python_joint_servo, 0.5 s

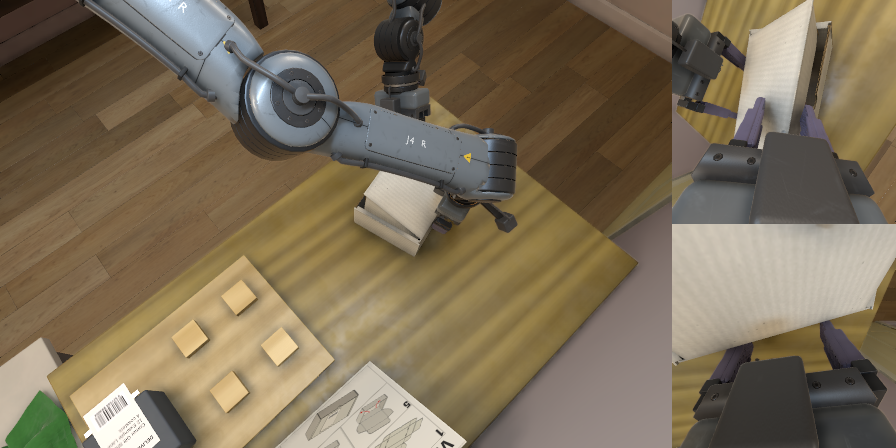R joints 54 3 -86 39 -58 -9 -62, 498 -13 57, -6 25 -97, 1 97 25, 94. L joints 36 38 -96 103 -1 -35 7, 368 13 109, 42 -50 -76, -88 0 -48, 51. Torso joints 786. Base. Camera 525 -438 814, -25 33 -91, 84 53 -4
right.servo_j([0.935, 0.054, -1.496, 0.677, -1.004, -0.152, -1.089])
right.gripper.move(0.094)
left.servo_j([0.636, 0.658, -1.682, 1.795, -0.016, -0.610, 0.115])
left.gripper.move(0.051)
torso.move(0.786)
base.move(0.000, 0.000, 0.000)

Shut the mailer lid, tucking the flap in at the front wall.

right.servo_j([0.953, 0.103, -1.474, 0.766, -1.043, -0.176, -1.051])
left.servo_j([0.703, 0.595, -1.521, 1.679, -0.581, -0.419, 0.552])
left.gripper.move(0.050)
